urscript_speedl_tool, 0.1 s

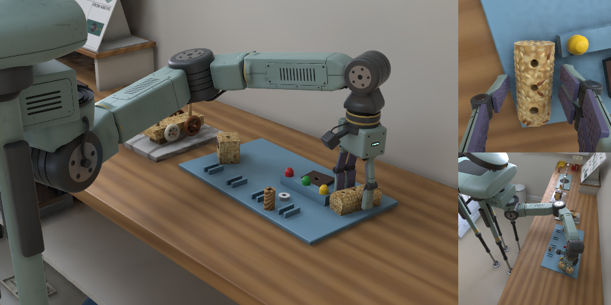R 251 593 1132, 0 100 0, -45 0 89, 61. Base. Camera 632, 0 41 91, 100 -1 0

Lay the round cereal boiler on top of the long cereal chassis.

speedl(in_tool([0.000, 0.000, 0.000, 0.00, 0.00, 0.00]), a=5)
rq_move(177)
set_base([0.000, 0.000, 0.00])
